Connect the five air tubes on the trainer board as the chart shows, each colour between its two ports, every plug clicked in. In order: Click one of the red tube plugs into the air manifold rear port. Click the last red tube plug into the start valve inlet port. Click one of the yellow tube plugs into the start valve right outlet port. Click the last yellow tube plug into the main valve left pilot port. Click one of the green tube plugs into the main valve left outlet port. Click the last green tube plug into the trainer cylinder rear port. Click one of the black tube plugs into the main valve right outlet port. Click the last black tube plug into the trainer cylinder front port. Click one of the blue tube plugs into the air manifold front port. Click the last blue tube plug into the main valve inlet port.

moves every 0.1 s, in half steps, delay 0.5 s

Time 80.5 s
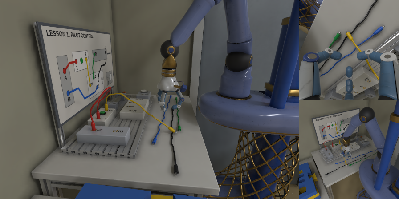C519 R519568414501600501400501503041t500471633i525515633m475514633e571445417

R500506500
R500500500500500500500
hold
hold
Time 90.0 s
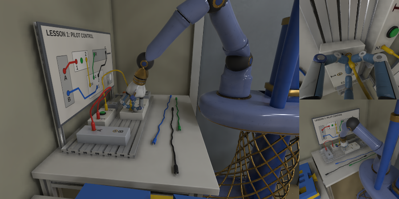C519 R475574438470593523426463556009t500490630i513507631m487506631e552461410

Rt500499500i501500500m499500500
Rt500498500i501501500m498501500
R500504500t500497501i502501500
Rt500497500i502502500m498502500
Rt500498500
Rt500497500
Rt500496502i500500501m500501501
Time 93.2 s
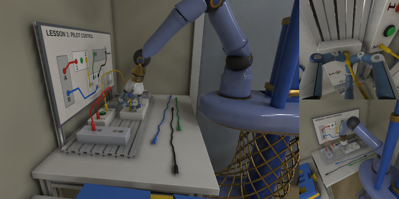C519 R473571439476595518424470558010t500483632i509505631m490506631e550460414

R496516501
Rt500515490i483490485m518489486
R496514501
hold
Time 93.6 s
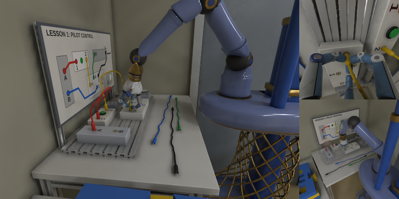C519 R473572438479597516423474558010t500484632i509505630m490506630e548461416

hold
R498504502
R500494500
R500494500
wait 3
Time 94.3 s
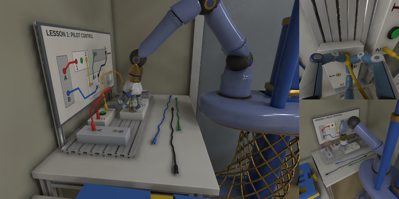C519 R473573438480597515423474558010t500484631i509505630m490506630e548461416

Rt500512491i486493489m514492488
R500498500t500504498i495497497m505497497
Rt500499500i500501500m500500501
Rt500499500i501501500m499501500
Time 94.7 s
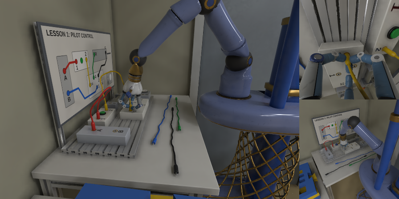C519 R473573438480597516423474558009t500484633i509504630m490506631e548461416

R502500498t500498499i501501499m499501499
R507500497t500497499i502501499m498501499
R519494488t500494500i506504500m495503500
R533486476t500490501i513508501m488507501
R548480467i515509501m486508501
R554478466498496498500t500495500i509505501m491505501
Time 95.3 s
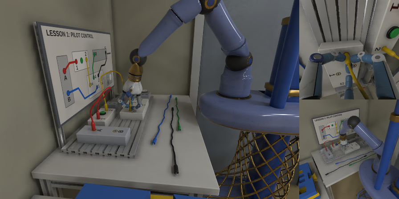C519 R473572438479597516423474558013t500482633i511506631m488507631e549461416

R548482483495482493500i503502501m497502501
R540488506494468489500
R537492528491458482500
R542494543492452480500i499500500
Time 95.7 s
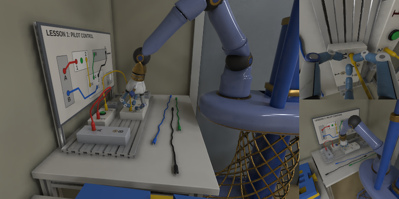C519 R480570434479597516423474558036t500473633i522512632m478513632e554457414

R548496563492448478500
R553498578495444476500
R555500591497442475500e490496557
R558502598499440473500
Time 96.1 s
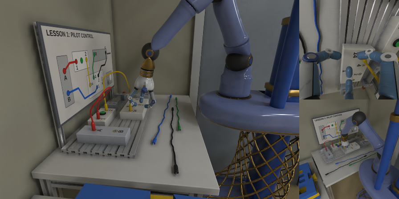C519 R490567434484598508411482542042t500471633i525514633m475515633e559450422

R561502602503440474500
R562502609505442475500
R562502609509444475500
R562504609511444476500
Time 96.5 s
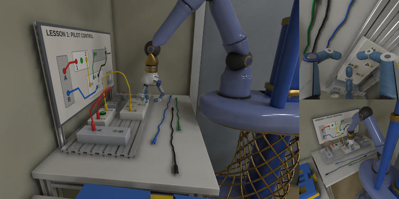C519 R499567447496600501400496508042t500471633i525515633m475515633e559447434

R564504609515442478500
R564506609517442479500
R564506607520442482500
R562510605522442484500
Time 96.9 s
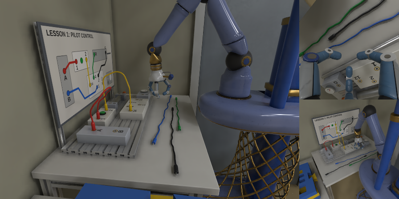C519 R515567472515599506410516460042t500471633i525515633m475515633e557446445

R560514598523442486500e489506492
R555518589523444488500e479514481
R546522573522450492500
R537526557520456494500
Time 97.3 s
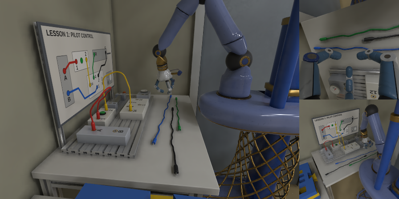C519 R527568493522595522433531432042t500471633i525515633m475515633e557446450

R528534541517466497500
R521540529513476498500
R511540517
R504536509504496501500
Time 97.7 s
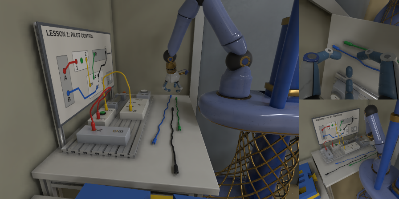C519 R540572515515588546473548417042t500471633i525515633m475515633e554449449

R501522504
hold
hold
hold
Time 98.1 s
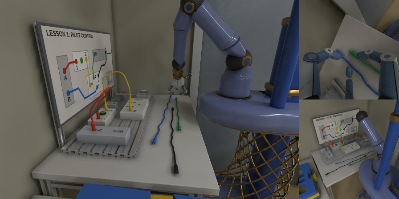C519 R545580522508583555489555417042t500471633i525515633m475515633e539462440

R500514500t500503500i498498500m503498500
R502526502t500506500i496497500m505497500
R502526502i496497500
R502522500500502500500t500499500i499500500m501499500
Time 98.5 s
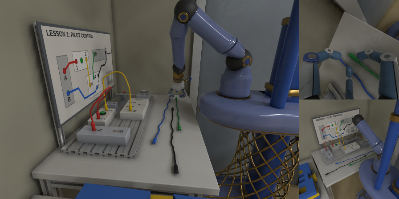C519 R545583522507583555489556418042t500471633i525515633m475515633e536467438

R505516497500504500500t500503498i494497497m506496496
R507512495500506502500t500501500i498499500m501499500
R505510497t500502499i496498498m504498498
R498508500500502500500t500506497i491495495m509495495
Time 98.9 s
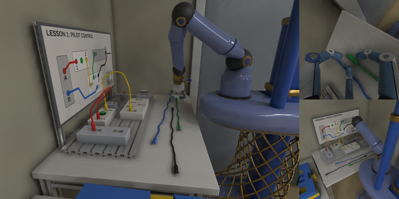C519 R545587523508583555489556418034t500475633i522513633m478513633e533470437

Rt500500501i502502502m499502502
Rm496504503
Ri507506505m493506505
Ri506506504m493506504
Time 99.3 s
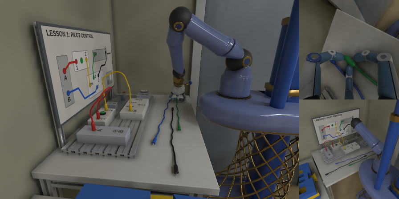C519 R546590522509583555486556418027t500477632i518510631m482510631e531475437

Ri506506504m494506504
Rt500504499i500502502m500502502
Rt500507500i497500501m503500501
Rt500506500i496499501m504499501
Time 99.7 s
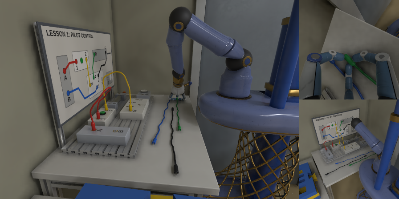C519 R546590522509583555486556418024t500478633i517508631m483508631e531475438

Rt500504500i495499500m505499500
Rt500499500i495499500m505499500
Ri495499500m505499500
Ri495499500m500501500
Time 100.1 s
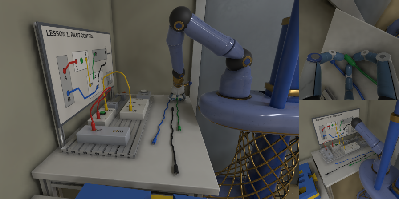C519 R546590522509583555486555418023t500481632i518508632m482509632e531474438

Rt500501500i498501499m502501499
Rt500504498i495499497m506499497
Ri496499497m506499497
R500502502
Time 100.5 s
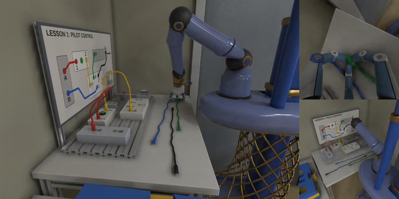C519 R546590522509583555486556418016t500482632i513506632m486507633e531475437

R500494502
R502484502t500501500
R502470500t500501500i495498497m506498497
R500462500i494498496
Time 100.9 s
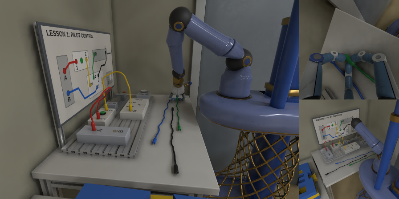C519 R546590522509583555486556418014t500483631i512506632m487506632e531475437

R500460500t500502500i493498496m507498496
R500462500t500502499i492498495m508497495
R500476500t500502499i491497494m509497495
Rt500502499i490497494m510497494
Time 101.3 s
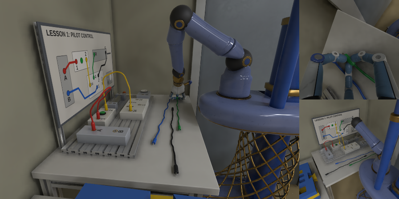C519 R546587522509583555486556418013t500485631i512505632m487506632e533471438

Rt500502499i489497493
R500500500t500502499i488497492m511496493
Rt500502499m512496492
Rt500502500
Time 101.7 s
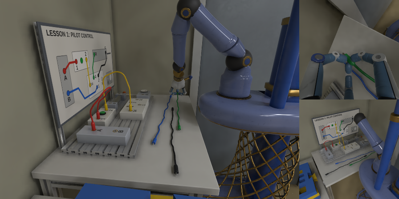C519 R546580522509583555486556418012t500486630i512505632m487505632e540462439

Ri487497491
hold
hold
hold
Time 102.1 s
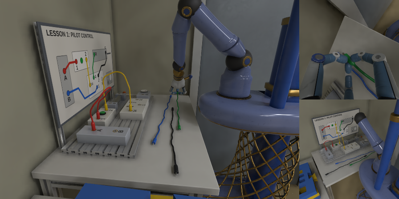C519 R546579522509583555486556418011t500487629i512505632m487505632e540462439

Rt500501501m513497492
Rt500500501
R496496499498498500500
R479484494492494500500m513497491
R459470490484490501500i486497490
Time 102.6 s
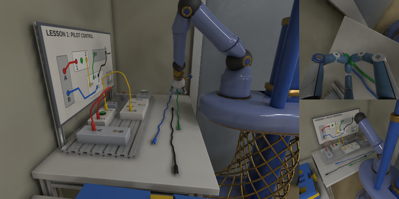C519 R546580522509583555486556418010t500488630i512505632m487505632e540462439

R442462486475484501500m513498491
R428458481471480504500
R417456475465480511500i486498491m514498491
R411460467460482514500
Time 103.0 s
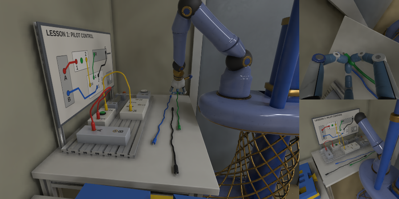C519 R545579522509584554487555417010t500488630i512505632m487505632e543458442

R412468464456482516500t500500501m513498491
R412474460454484517500
R415476454452488517500
R417478448450490514500
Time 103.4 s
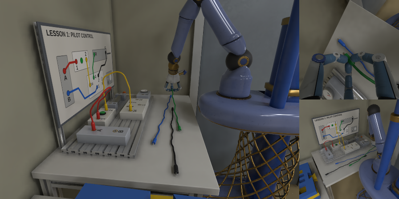C519 R531571517501592539497539408010t500487630i512505632m487505632e563444463

R417482444451492510500
R418486440450494506500t500499501i486497490e472544556
R422488433451496502500m514498490
R425490428451498498500i486498490
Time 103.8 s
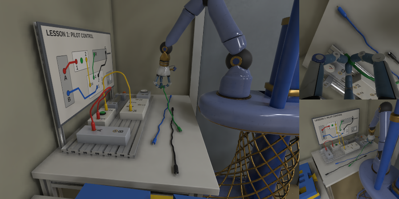C519 R512565508488599509505510401011t500487630i512506632m487506632e571445477

R428492422454500495500m513498491
R433496417457500491500t500500501
R438502412462500486500
R447506412467500481500
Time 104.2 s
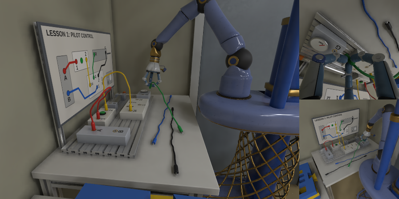C519 R495560495484595475511476403011t500487631i512505632m487506632e565454488

R458512418473500480500
R466516426481498484500
R476520438488494487500
R486526450493492493500
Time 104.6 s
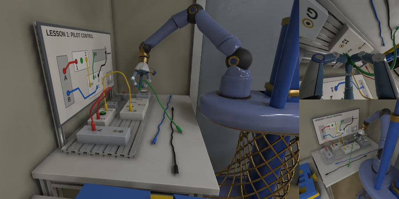C519 R481558478489584446509447416011t500486631i512506632m487506632e554467494

R493528466496494497500
R497524477498494500500
Rt500499501m514498490
R501504496
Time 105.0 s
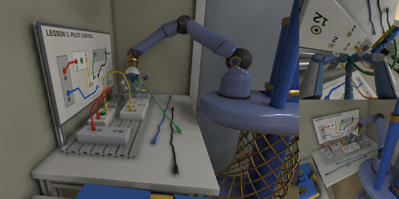C519 R472561460501574433502433426011t500486631i512506632m487506632e542478491

hold
R500500500
hold
hold
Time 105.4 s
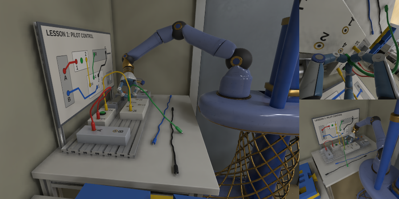C519 R471566454507572431504431428011t500486631i512506632m487506632e538483489

hold
hold
hold
hold
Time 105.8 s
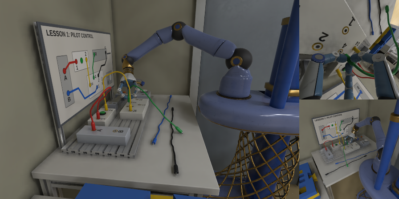C519 R471566453507573431504431428012t500485632i512505632m487506632e538483489

R500500502500500498500
R497504504501496494500
R497508505502492492500
R495510505504492491500
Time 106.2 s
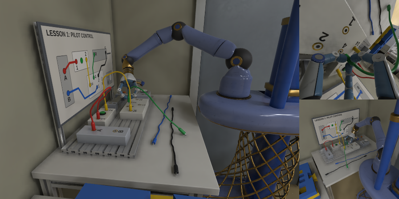C519 R471566453507573431504431428012t500485632i512505632m487506632e538483489

R495510503504492491500
R496508497
R497506493500498498500
R498504491
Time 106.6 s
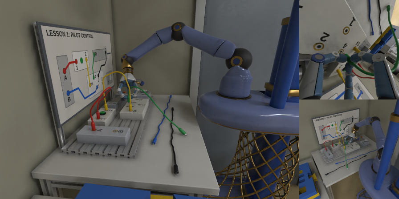C519 R471567454510573432503432427012t500485632i512505632m487506632e536485488

R495506493
R497506495
R500506498
hold
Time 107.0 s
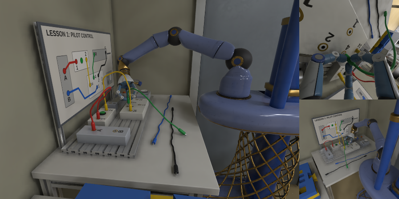C519 R470569454517573434503433426012t500485632i512505632m487506632e533490486

hold
hold
hold
R500504500514504503500
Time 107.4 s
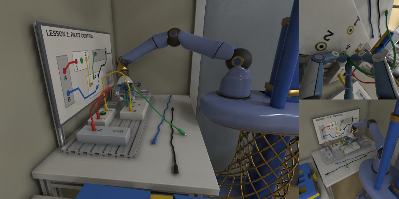C519 R469570453517573434503433426012t500485632i512506632m487506632e532490486

R502506502527508506500
R502504502533512509500m513496491
R501504504533512509500t500505496i489494493m510493493
R503506505533512509500
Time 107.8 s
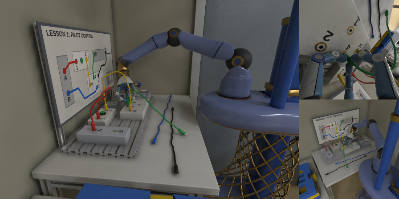C519 R469570453517573434503433426012t500486631i512506632m487507632e532490486

R502504502531510508500
R502504502520508504500t500502500
Rt500501501m511494493
R499502504502500500500i488496492
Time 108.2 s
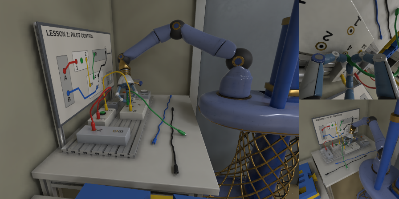C519 R469571453508586450500450414013t500486631i512507632m488508631e536478480

hold
hold
hold
Ri487497492m512495492
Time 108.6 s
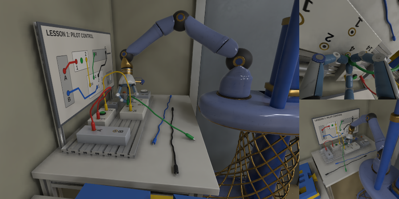C519 R469572454503593462497462407010t500488629i513506632m488507632e537472475

hold
Rt500500502
hold
hold
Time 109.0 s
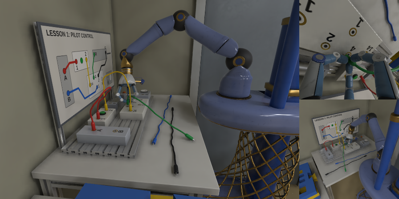C519 R469571454503593463498463407010t500488629i513505632m488507632e538472475

Rt500499502i486497491m512495491
hold
hold
hold
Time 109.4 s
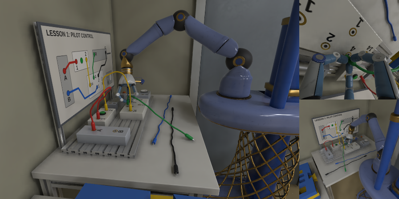C519 R469571454503593463498463407010t500488629i513505632m488507632e538472475

hold
Rt500498503i486498490m513495490
hold
hold
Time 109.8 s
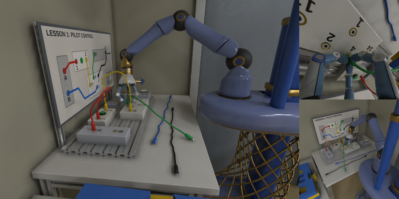C519 R469571454503593463498463407010t500488629i513505632m488507632e538471475

hold
hold
hold
R500498500487496495500
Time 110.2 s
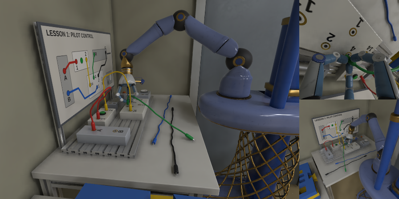C519 R469571454503593463498463407011t500488629i513506632m488507632e538471475

R500492500473490490500
R499486504467488489500i485498490
R502484502466486489500
R504486501467486489500
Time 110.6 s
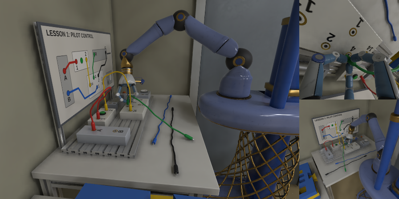C519 R469571454503593463498463407012t500486631i513506632m488507632e538471475

R504488499469488490500
R504492499479492492500
hold
hold
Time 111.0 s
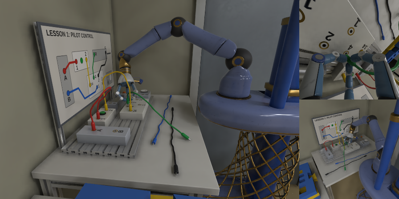C519 R469569454511584448501447415012t500486632i512505632m488507632e536478480

hold
hold
Ri485499490
hold
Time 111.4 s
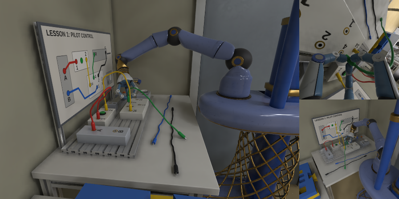C519 R471567454521573435503433426012t500486632i512505632m488507632e532490485

R500508500502502502500
R498516500503504507500
R498516498503504505500m514496490
R495510495
R496506491
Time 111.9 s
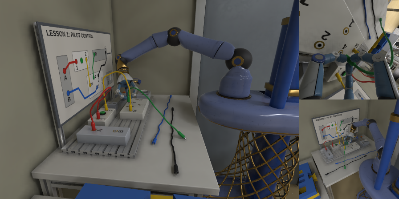C519 R471567454521573435503433426012t500486632i512505632m488507632e532490485

R496506491
R499506494
R500506498
R500504498
